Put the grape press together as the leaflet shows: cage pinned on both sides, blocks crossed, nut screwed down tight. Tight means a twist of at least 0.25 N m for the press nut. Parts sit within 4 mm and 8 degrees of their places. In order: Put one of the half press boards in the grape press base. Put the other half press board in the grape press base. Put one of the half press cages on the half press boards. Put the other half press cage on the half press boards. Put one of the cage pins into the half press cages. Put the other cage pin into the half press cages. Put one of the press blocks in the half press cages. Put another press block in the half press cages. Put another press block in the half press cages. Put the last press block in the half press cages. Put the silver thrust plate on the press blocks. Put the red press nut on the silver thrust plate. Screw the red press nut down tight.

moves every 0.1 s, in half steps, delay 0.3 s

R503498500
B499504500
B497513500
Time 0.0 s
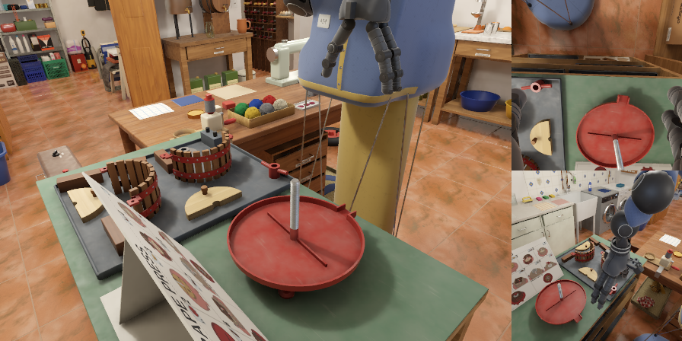C530 R554551441500600501559501419152t500408677i515590678m485590678e476436511

B495525500
B492537500
B490548500
B488556500
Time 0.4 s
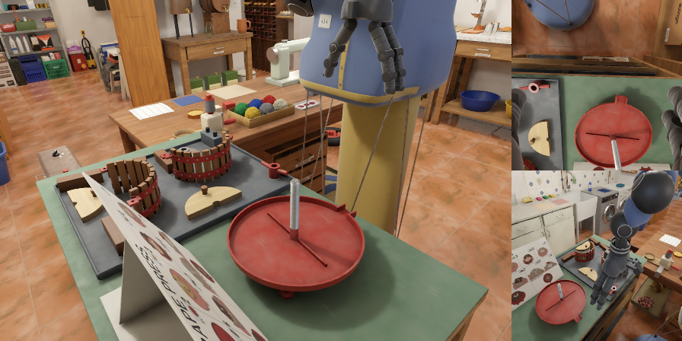C530 R556551439500600500559500419152t500408677i515590678m485590678e478436509

B487561500
B487564500
B487563500
B487560500
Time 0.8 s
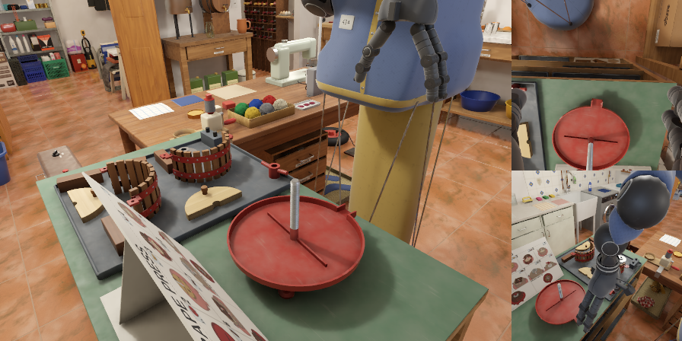C530 R573551424500600501559501419152t500408677i515590678m485590678e493436496

B489553500
B491544500
B493532500
B496520500
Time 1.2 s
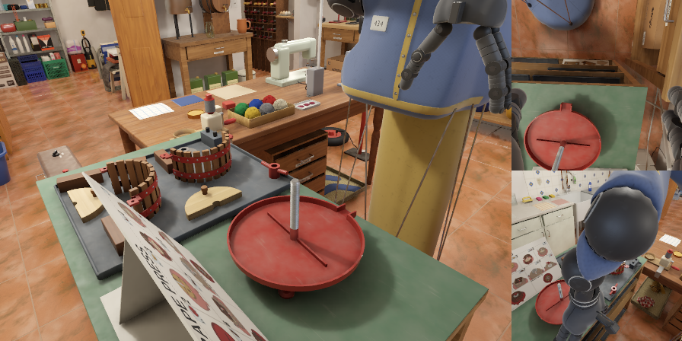C530 R592551407500600501559501419152t500408677i515590678m485590678e512436479

hold
hold
hold
hold
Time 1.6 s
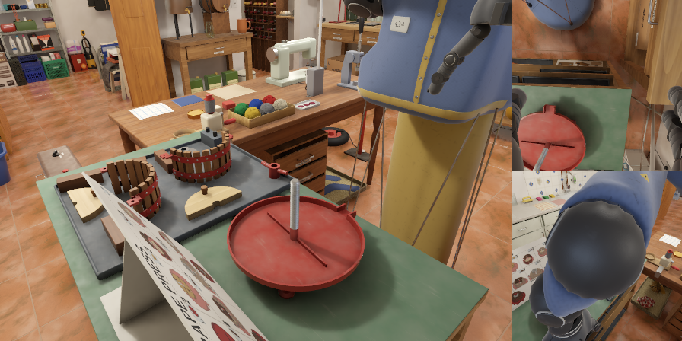C530 R601551398500600501559501419152t500408677i515590678m485590678e522436470

hold
R501472502t500506500i500494500m500494500
R493446505t500512500i500488500m500488500
R471424518500502500500t500511500i500489500m500489500
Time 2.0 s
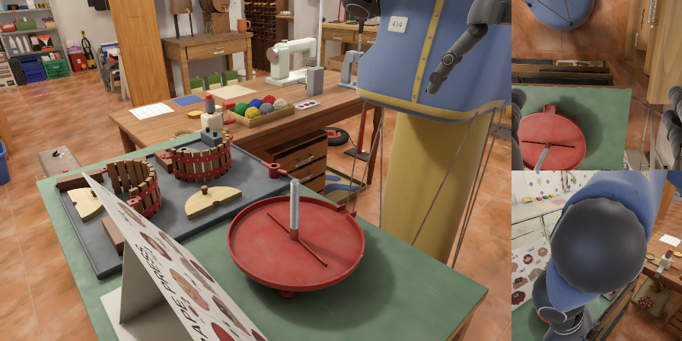C530 R601551399500600501559500419152t500408677i515590678m485590678e523436469

R449424531500506500500t500509499i500490499m500490499e480440573
R419452548500510500500t500507499i500489499m500489499e464442591
R398488557500514500500t500506500i500489500m500489500e437472591
R386520561502518499500t500506500i500488500m500488500e414512580
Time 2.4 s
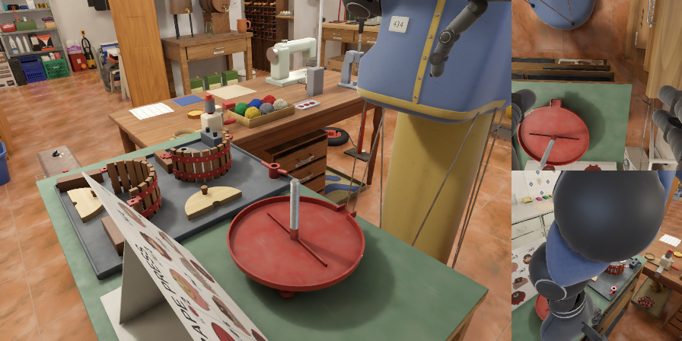C530 R597540401500600500558500418135t500420677i515578679m485578679e521431474

R386532556502522499500t500507500i500488500m500488500e411526572
R387540555501524502500t500508500i500488500m500488500e415530570
R390538553501524502500t500508500i500488500m500488500e423530571
R391536550501524502500t500509500i500488500m500488500e427534574
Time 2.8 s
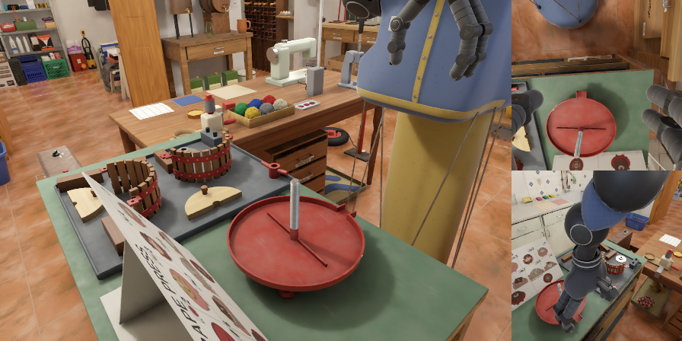C530 R575539413500600500548500412112t500429677i515563678m485563678e509424493

R387536548501526502500t500509500i500488500m500488500e430536574
R385536545501526502500t500510500i500488500m500488500e437534574
R381540540501528502500t500510500i500488500m500488500e440536571
R381540535501528502500t500510500i500488500m500488500e446540570
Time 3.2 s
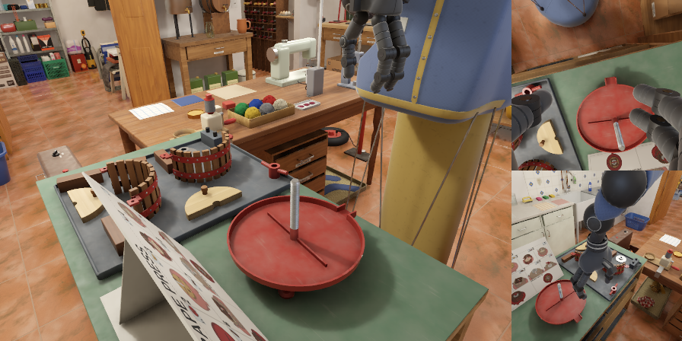C530 R551547424501600500532500405087t500439677i515548678m485548678e492431509

R380538531500528503500t500512500i500489500m500489500e451540566
R382536527500528503500t500512500i500495500m500495500e458538562
R380536524500528503500t500512500i500496500m500496500
R378536518500526503500t500512500
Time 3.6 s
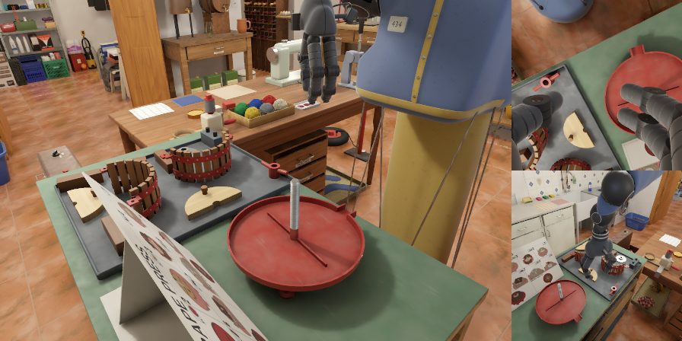C530 R526556433501600500513500401060t500452677i515534678m485534678e480439525

R376538514500526503500t500504499i500495499m500495499e470540541
R375540510501526502500t500503500i500499500m500499500e474536533
R381544508500526503500t500504499i500497499m500497499
R390558507500524503500t500511497i500494498m500494498
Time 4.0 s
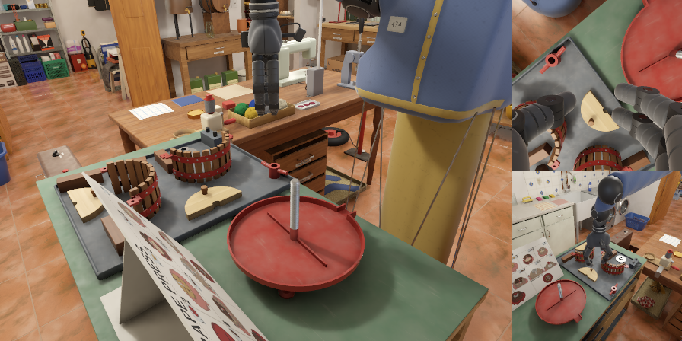C530 R500564438501600500493500400040t500467677i515529678m485529678e471447537

R399572505500522503500t500501500i500501500m500501500
R413590505500520503500t500498501e474562498
R431602502500518503500e475566493
R454610501500516503500i500502501m500502501e476570487
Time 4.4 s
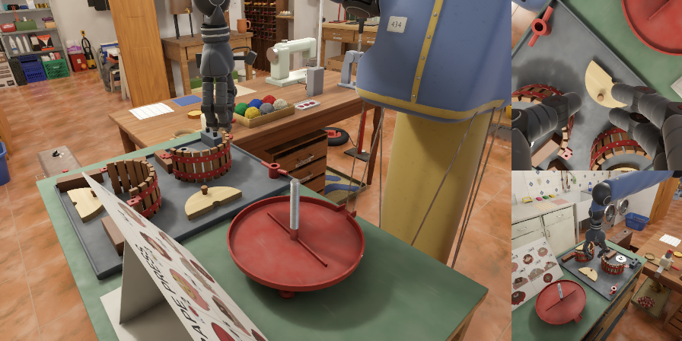C530 R476576441501600501475501403028t500474675i515524677m485524677e466456543

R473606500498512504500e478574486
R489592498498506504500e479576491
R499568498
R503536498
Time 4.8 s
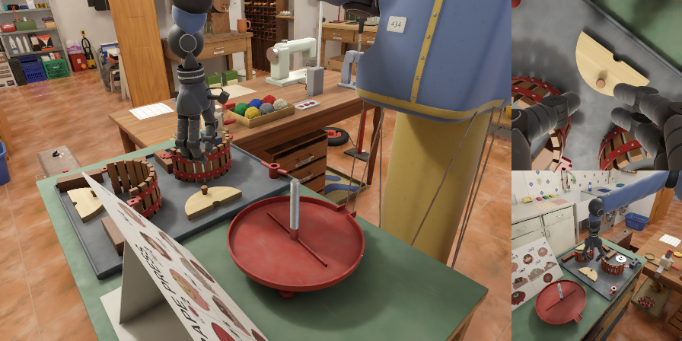C530 R462598442501600501463502407036t500470676i515528678m485528678e461469542

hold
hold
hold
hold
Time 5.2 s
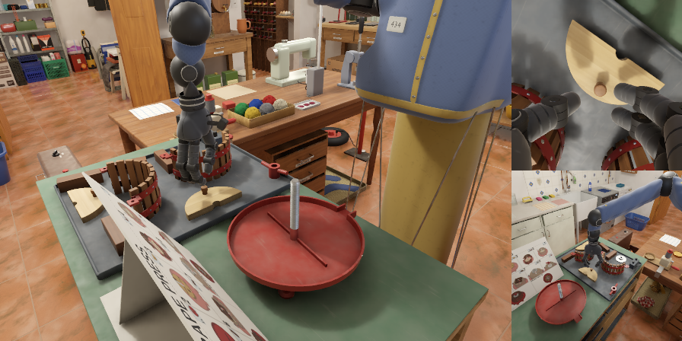C530 R460610442500600501462501408036t500470676i515528678m485528678e458480541

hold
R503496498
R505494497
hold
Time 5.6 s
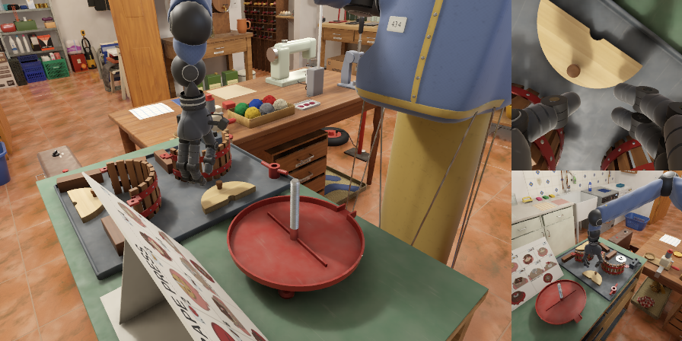C530 R460610442500600500462500408036t500470676i515528678m485528678e458480541

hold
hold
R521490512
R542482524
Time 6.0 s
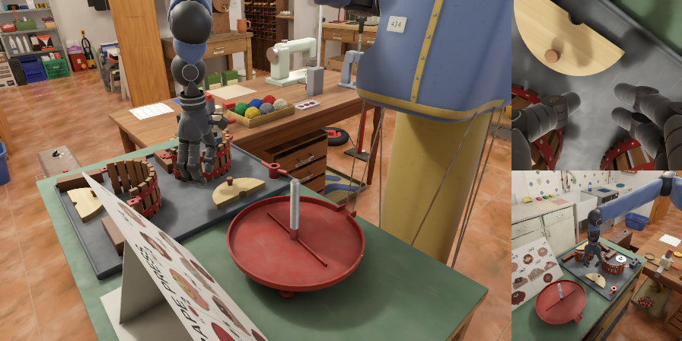C530 R461610441500600500462500408036t500470676i515528678m485528678e458480541

R565482540500498500500
R575490547502496499500e496496532
R563508541e497504520
R543520526e495512511
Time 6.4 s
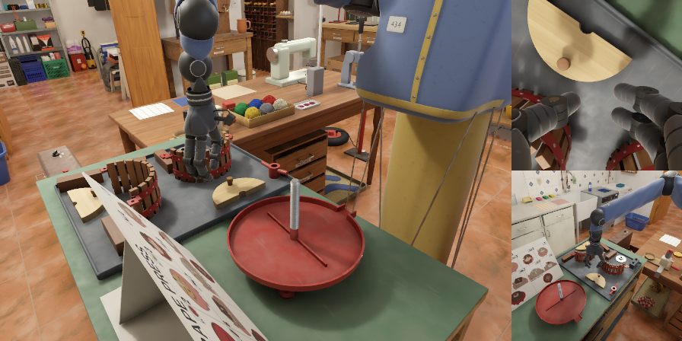C530 R466608445500600500462500408036t500470676i515528678m485528678e458479543

R522518511
hold
hold
hold
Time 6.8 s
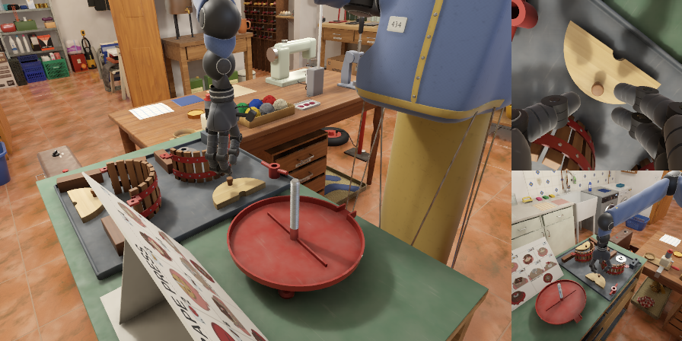C530 R477610452500600500464500407036t500470676i515528678m485528678e457479548

hold
hold
R503510500
R503522500
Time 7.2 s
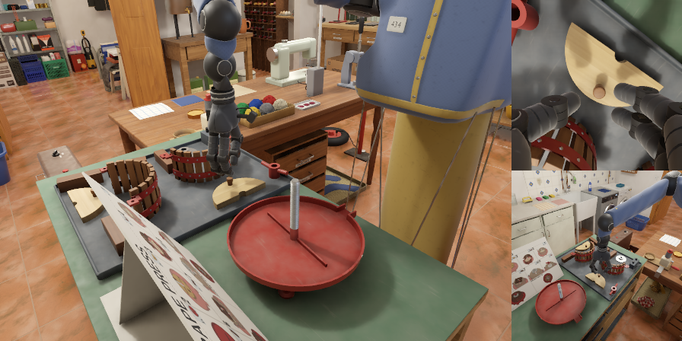C530 R477610452500600501464501407036t500470676i515528678m485528678e457480548

R503534500498500501500
R502536499
R501532502
R503522500
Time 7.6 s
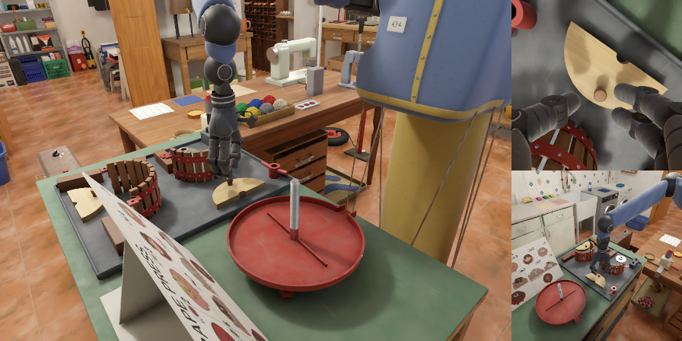C530 R478614452500600501464501407036t500470676i515528678m485528678e457481547

R503510500
hold
hold
Rt500504500i500496500m500496500
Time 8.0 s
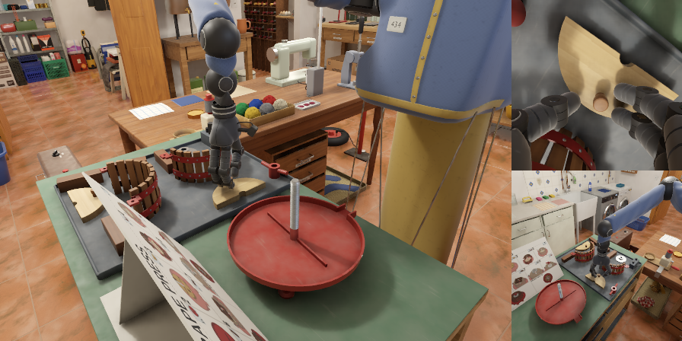C530 R477620452500600500464500407036t500470676i515528678m485528678e456486547

R502498499i500495500m500495500
Rt500504500i500495500m500495500
Rt500504500i500495500m500495500
Rt500504500i500495500m500495500
Rt500504500i500495500m500495500
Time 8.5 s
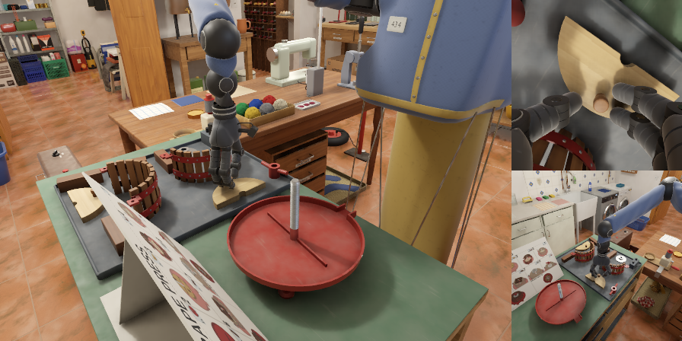C530 R477620452500600500464500407030t500473676i515525678m485525678e456487547

Rt500504500i500495500m500495500
Rt500504500i500495500m500495500
Rt500504500i500495500m500495500
Rt500504500i500495500m500495500
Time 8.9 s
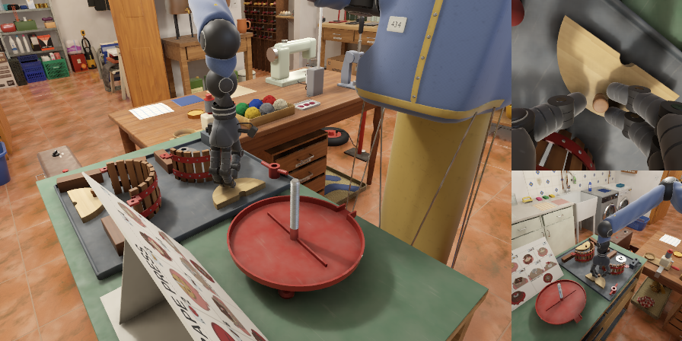C530 R477620452500600500464500407020t500478676i515520678m485520678e456487547

Rt500504501i500494500m500494500
Rt500504501i500494500m500494500
Rt500503498i500497498m500497498
Rt500510495i500492496m500492496
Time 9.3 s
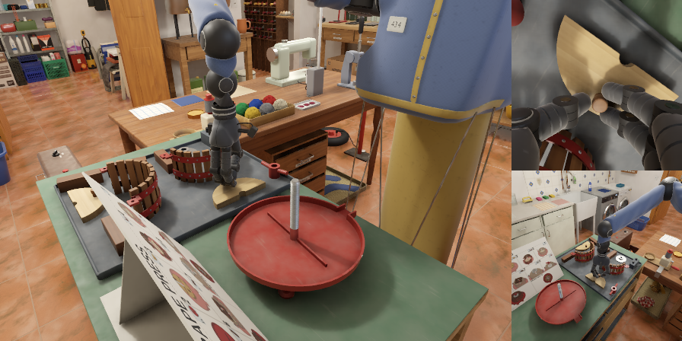C530 R477620452500600500464500407009t500482676i515514678m485514678e456487547

Rt500517491i500487493m500487493
Rt500518492i500487494m500487494
R504492499t500518492i500487494m500486494e502494499
R504474499i500488495e502484506
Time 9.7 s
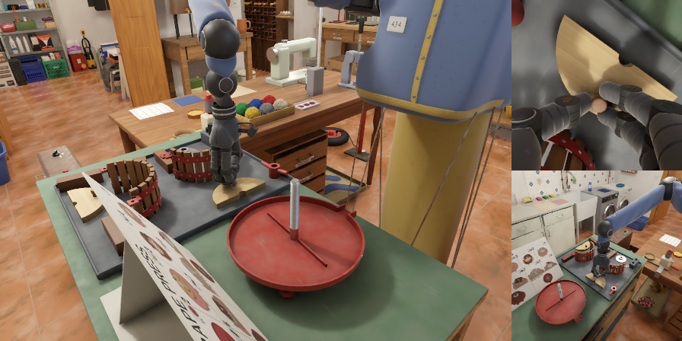C530 R477620452500600500464500407005t500484676i515512678m485511678e456487547

R503452498e504474509
R504424492e509460509
R508410480502496499500e512452496
R517414444500482500500e518454460
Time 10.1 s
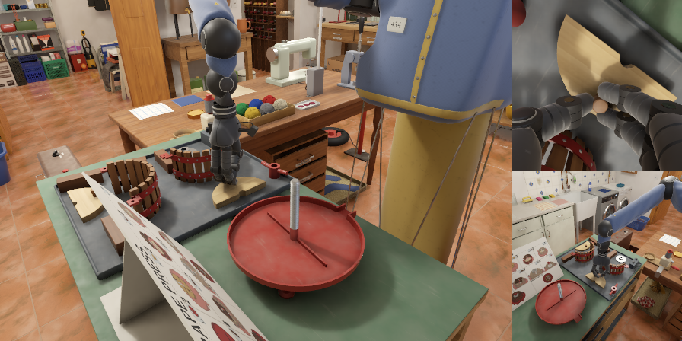C530 R478619452500600500464500407002t500486676i515510677m485511678e456485547

R526432408500466500500e523462422
R533450387500450500500e531468395
R536460377500440500500e537470386
R536464377500434500500e544470386
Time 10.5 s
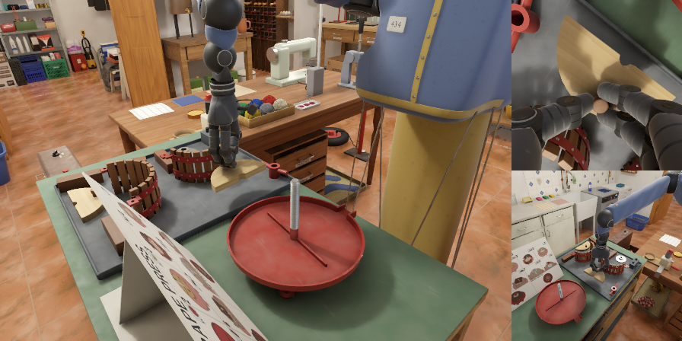C530 R479603447500600499468499405002t500486676i515510677m485511678e459475545

R534464378498430501500e550474387
R535462380498426501500e555474390
R535464380498426501500e560476391
R536464377498428501500e568476391
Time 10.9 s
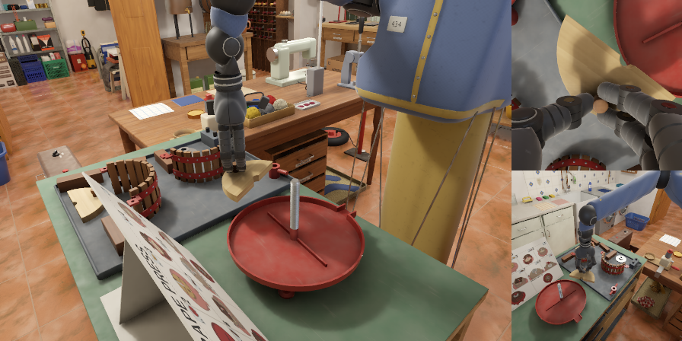C530 R484594422501600500508500400002t500486676i515510677m485511678e466468522

R534470378498430501500e571482393
R535490387498436501500e571496396
R537516400498442501500e562516405
R530556442498458501500e533538435
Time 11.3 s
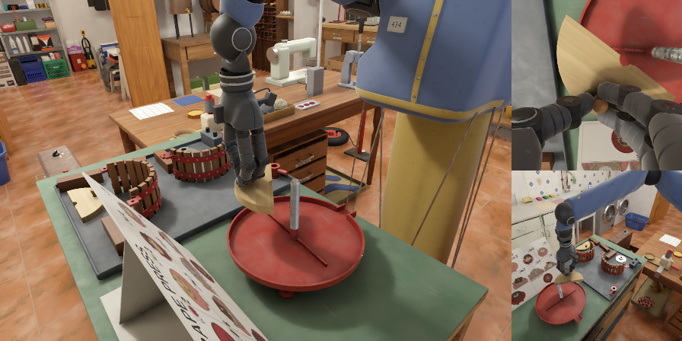C530 R491588397501600501557500418002t500486676i515510677m485511678e479461498

R522584482497472500500e505550465
R513586508497486500500
R511562509
R507532507
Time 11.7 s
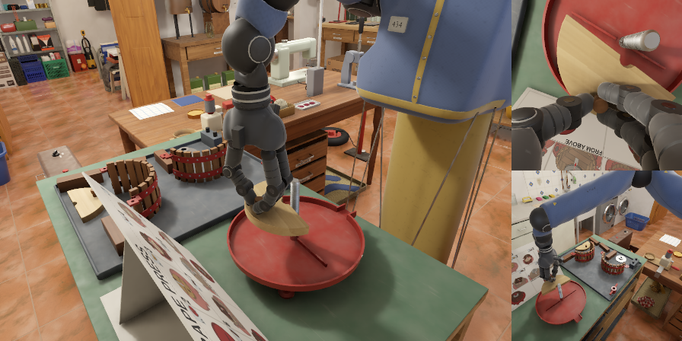C530 R497591377501600501585500448002t500486675i515510677m485511678e492463479

hold
hold
hold
hold
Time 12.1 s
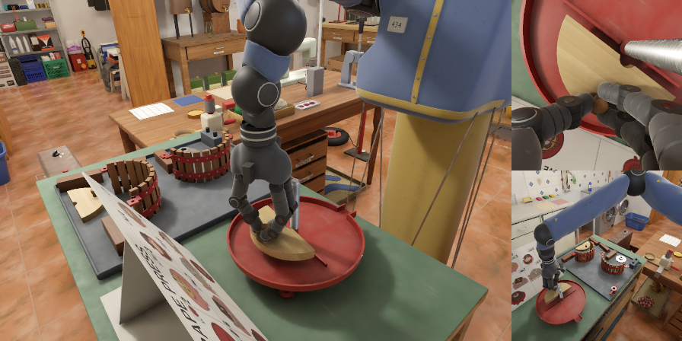C530 R499605378501600500588499453002t500486675i515510677m485511678e490470477

hold
R503500500
R501500502
hold
R503496500
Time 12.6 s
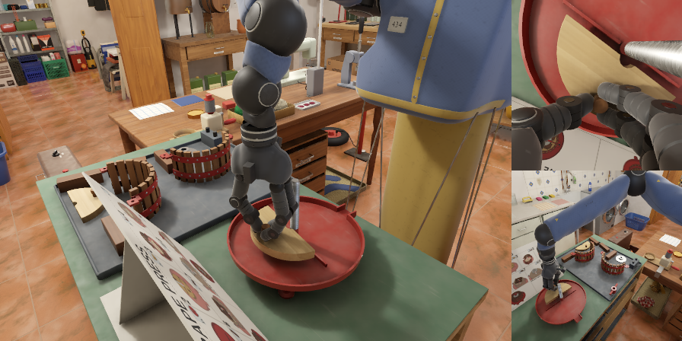C530 R499605378501600500588499453002t500486675i515510677m485511678e490470478

hold
hold
R507508503499498496500
R511518505499496491500
R510522507499496491500
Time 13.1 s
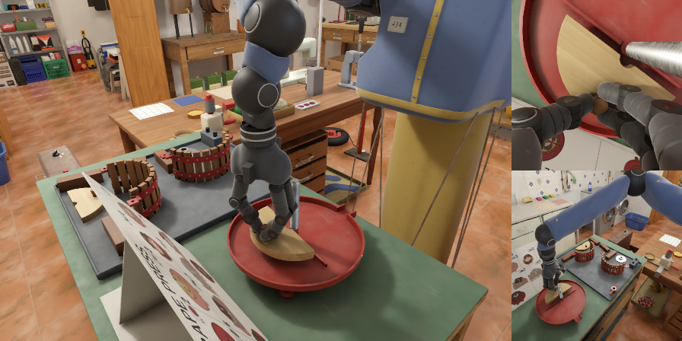C530 R499605378501600500588499453002t500486675i515510677m485511678e489470478

R508518504
R510512503
R508508501
hold
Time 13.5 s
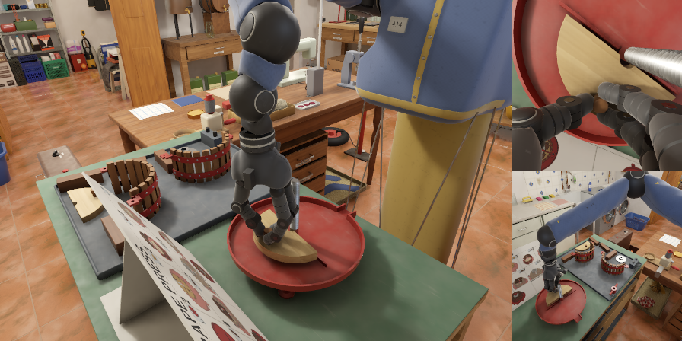C530 R500609379505600499589495455002t500486675i515510677m485511678e487474479

hold
hold
hold
hold
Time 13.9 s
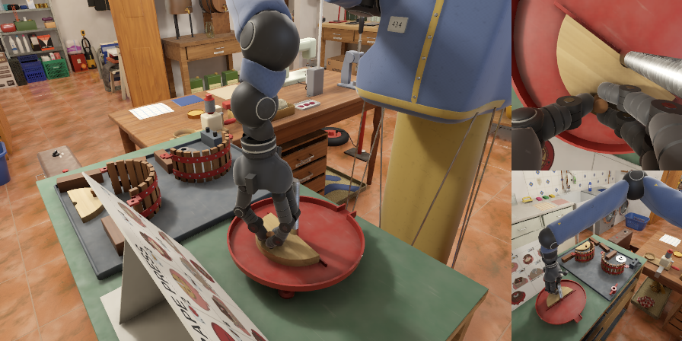C530 R501611379506600499589494455002t500486675i515510677m485511678e486475479

R504496499
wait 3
Rt500509496i500494498m500492497
Rt500501500i500499500m500499500
Rt500498500i500501500m500501500
Rt500497500i500503500m500503500
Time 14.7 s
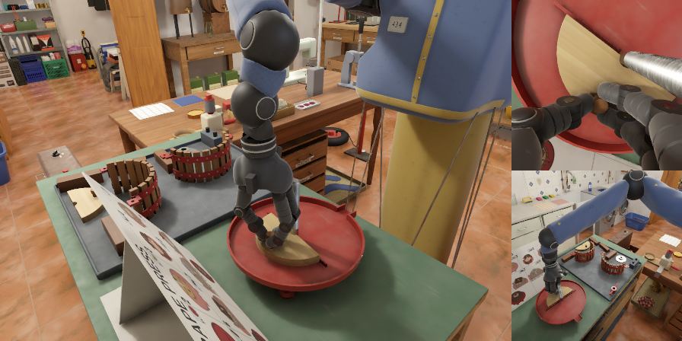C530 R501611379506600499589494455002t500486676i515510677m485511678e486475479

Rt500497499i500504499m500504499
Rt500492500i500510500m500510500
Rt500488501i500518500m500517500
Ri500514501m500513500
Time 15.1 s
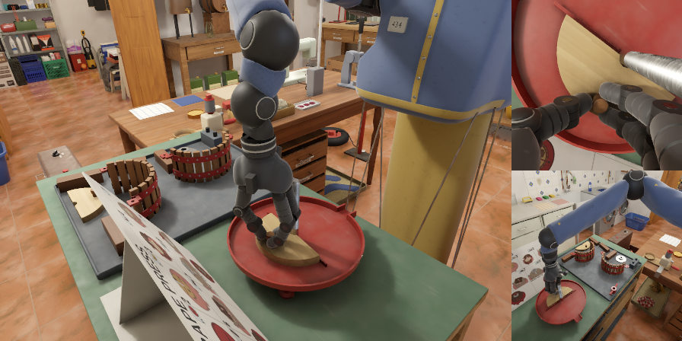C530 R501611379506600499589494455008t500483676i515513678m485514678e486475479

Ri500507500m500506500
Rt500497500
R503486500
R503462500t500498500e509478499
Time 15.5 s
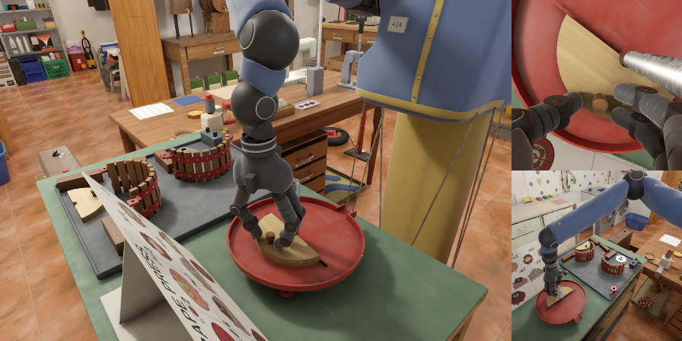C530 R501611379506600499589494455034t500472676i515528678m485529678e486475479

R492438506t500499500
R474420516
R444430532501502502500
R415456546501504502500e476476546
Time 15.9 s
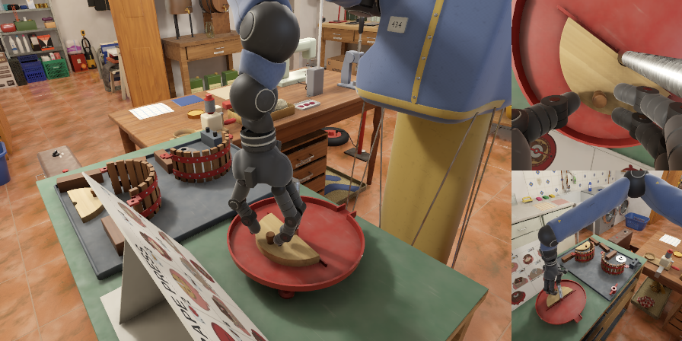C530 R501606379506600499589494455036t500470676i515528678m485529678e487473480

R397486555503506500500e470492551
R388496560e467500550
R388498560501504502500e469502549
R391496560500506503500e470502548
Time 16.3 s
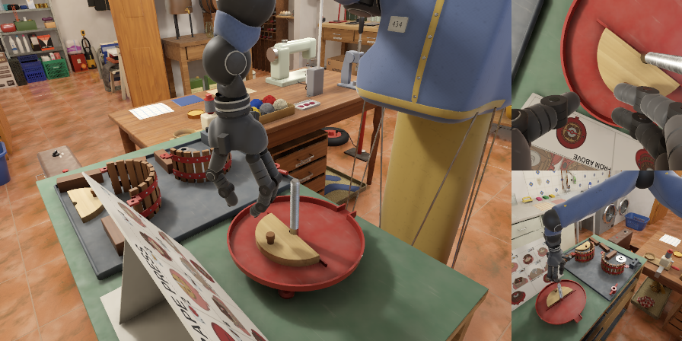C530 R488595387505600499588495454037t500470676i515528678m485529678e484464488

R393496561501506504500e464522550
R393496561502506503500e462536547
R389498558501506502500e464536543
R388498560501506502500e466540541
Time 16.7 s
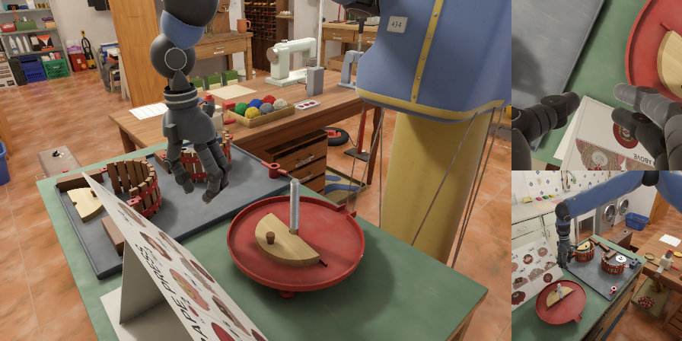C530 R464595400505600499587496450037t500469676i515528678m485529678e477463501

R391498560502504503500e473534534
R389498561502506503500e481524528
R391494557501506504500t500501500
R394496558501506504500e482534520
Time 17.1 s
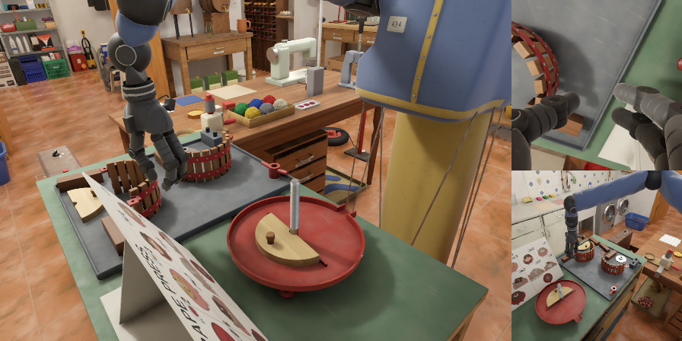C530 R440595413504600500585496447037t500469676i515528678m485529678e469469512

R391496560501504504500e482542515
R390500563502504503500e487536506
R391500560502506503500e494530495
R389502558e497534485
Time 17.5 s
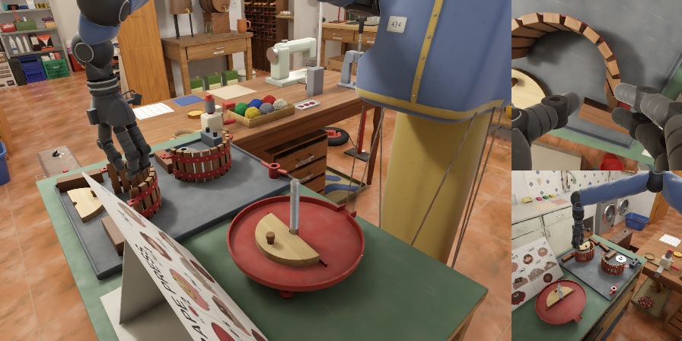C530 R417594426503600500583498444036t500470676i515528678m485529678e465473519

R403522554501504504500e495544476
R424548541501504504500e491570477
R452566526e489582478
R478570513e492576481
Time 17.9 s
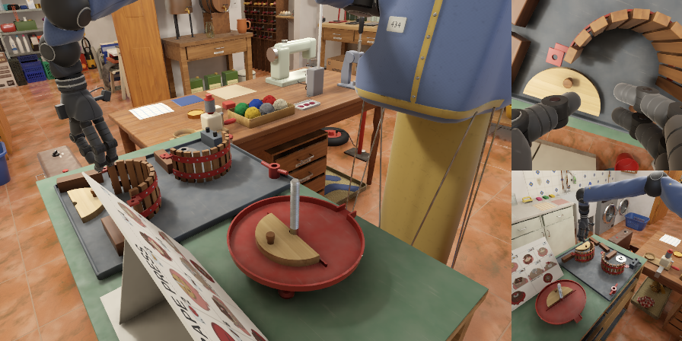C530 R394596439502600501581499441036t500470676i515528678m485529678e463479521

R497548502e497550482
R506520501
hold
hold
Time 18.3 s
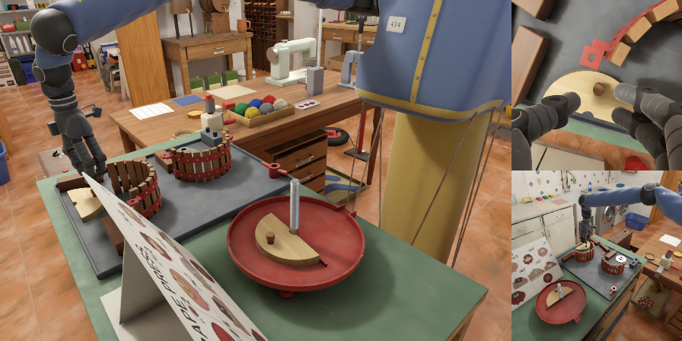C530 R384609444501600501580499440036t500470676i515528678m485529678e461491518

hold
R502510499
R502522499
R503532498501502502500
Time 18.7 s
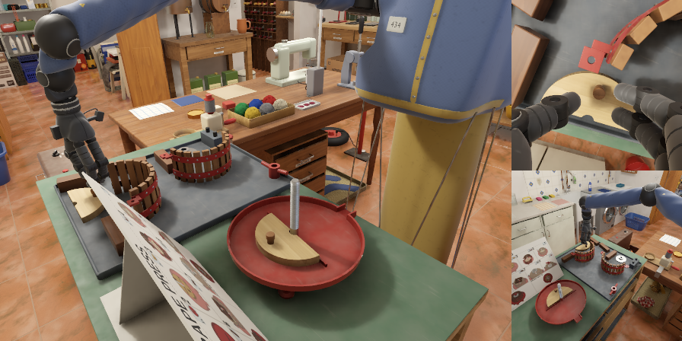C530 R385610444500600501580500440036t500470676i515528678m485529678e461493519

R504534499500502503500
R504530499
R504520502
R504510499
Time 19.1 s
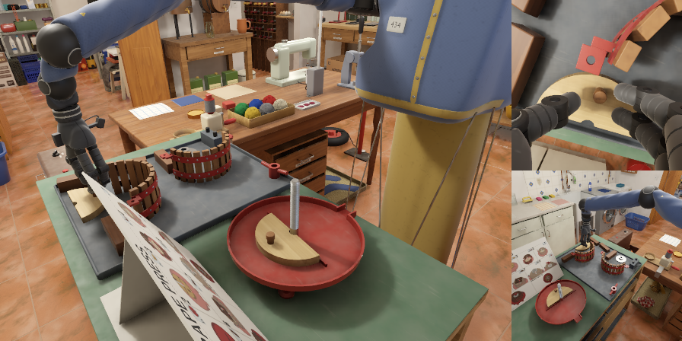C530 R384616443500600501580501439036t500470676i515528678m485529678e461496518

hold
hold
hold
hold
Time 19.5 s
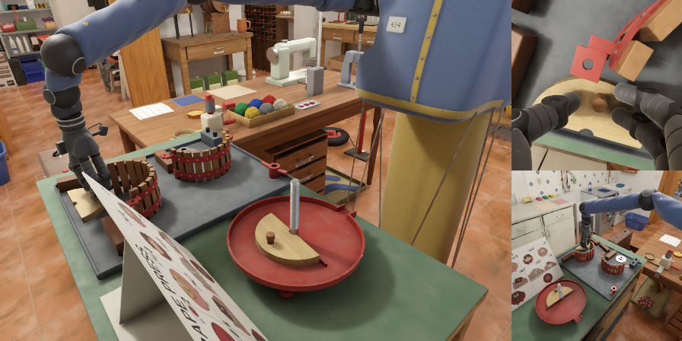C530 R384620443499600501579501439036t500470676i515528678m485529678e460499519

hold
R504496502
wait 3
Rt500505500i500496500m500495500
hold
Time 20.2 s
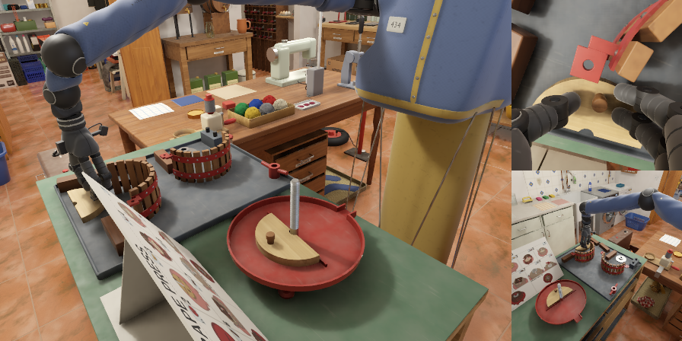C530 R384620443499600501579501439036t500470676i515528678m485529678e460499519

Rt500505500m500495500
Rt500505500i500496500m500495500
Rt500504500m500495500
Rt500505500i500496500m500495500
Rt500504500i500496500m500495500
